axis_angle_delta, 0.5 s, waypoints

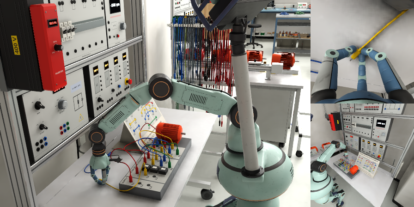R 549 257 15, 1 1 -100, 14 99 1, 9, tips 0 -25 147, 6 2 147, -6 3 147. Base. Camera -141 1335 881, 33 -87 -36, -94 -34 -3

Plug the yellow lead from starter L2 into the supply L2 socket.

position: -0.1 -0.1 0.6; rotation: -0.56 0.83 0.05 0.5; gripper: 0.4; thumb: 0.0 1.2 -0.5; index: -1.5 -0.7 -0.9; middle: 1.5 -0.8 -0.9
base: 0.0 0.0 0.0
